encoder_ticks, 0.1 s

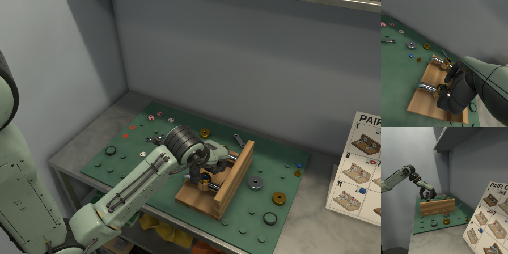R joints 18 -6 124 13 -85 -15, 494 -65 104, -4 5 -100, 100 1 -4, 12, tips 22 34 129, 23 77 131, 8 53 81, -14 50 72. Torso joints 755. Base. Camera 7 -443 841, 56 49 -66, 64 -77 -3
2251,1981,3457,2191,1079,1880,12,22,34,129,23,77,131,8,53,81,-14,50,72,755,0,0,2048

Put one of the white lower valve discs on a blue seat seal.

2253,1986,3467,2192,1062,1882,11,22,35,129,23,78,131,8,53,88,-14,49,78,755,0,0,2048
